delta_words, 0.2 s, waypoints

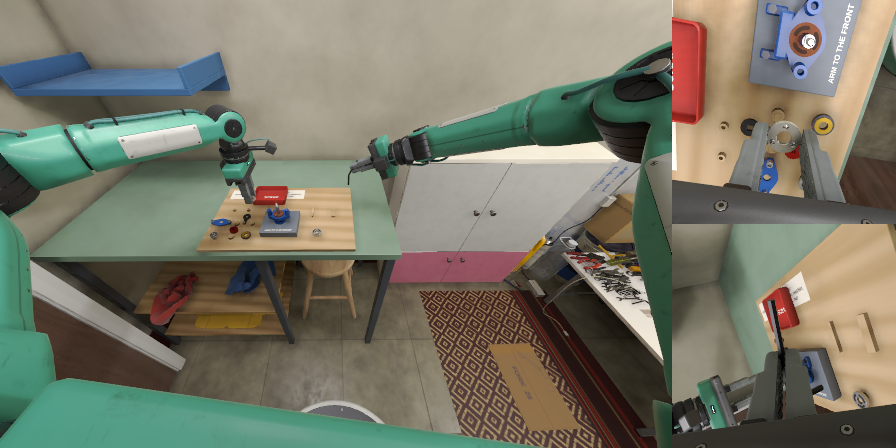R 60 358 620, -81 50 30, 47 87 -16, 4. L -255 404 535, 1 100 0, 1 0 -100, 27. Camera 536, 0 70 72, 100 0 0

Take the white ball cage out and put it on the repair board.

R right 0 close 4 L left 25 down 37 away 2 tipaway 0 close 9
